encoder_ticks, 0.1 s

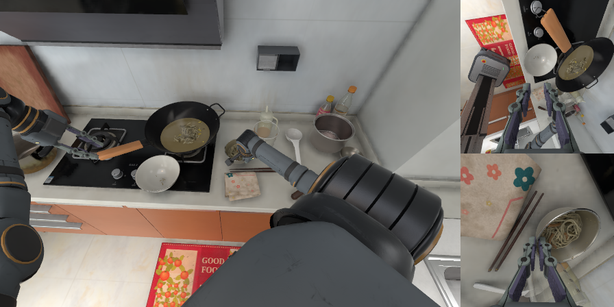R joints -5 35 91 17 -73 104, 453 -464 859, 23 -28 -93, 95 -13 28, 4. L joints 69 -12 36 21 -104 -127, 650 5 1133, -8 -41 -91, 61 -74 28, 26. Torso joints 843. Camera 108 -51 1571, 46 -42 -78, -67 -74 0
1992,2442,3084,2244,1220,3228,4,2831,1914,2454,2287,867,602,26,843

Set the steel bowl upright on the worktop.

1999,2434,3072,2242,1221,3221,0,2842,1914,2428,2288,879,599,26,843
